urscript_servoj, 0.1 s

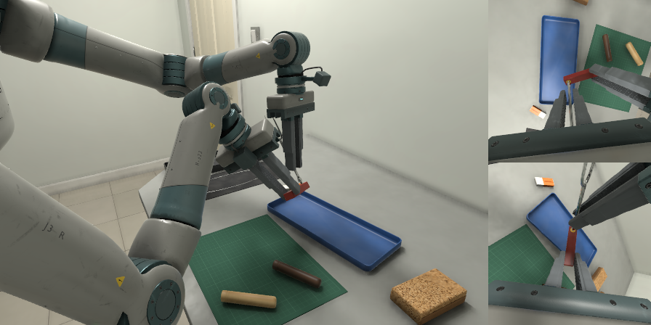R joints 25 -6 -45 108 -18 -107 163, 599 31 130, 61 -10 -79, 63 -55 55, 21. L joints 62 24 -61 88 -111 98 -5, 647 101 155, -3 -15 -99, -86 -49 10, 16. Torso joints 806. Camera 320 -512 476, 29 86 -41, 94 -34 -6
servoj([0.4389, -0.1115, -0.7911, 1.8853, -0.3183, -1.8659, 2.8528]) # right
rq_move(214) # right
servoj([1.0781, 0.4178, -1.0626, 1.5354, -1.9352, 1.7151, -0.0830]) # left
rq_move(222) # left
set_torso([0.806])

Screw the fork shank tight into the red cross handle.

servoj([0.4400, -0.1122, -0.7914, 1.8825, -0.3183, -1.8650, 2.8532]) # right
rq_move(255) # right
servoj([1.0503, 0.3883, -0.9490, 1.3383, -1.7800, 1.7471, 0.1449]) # left
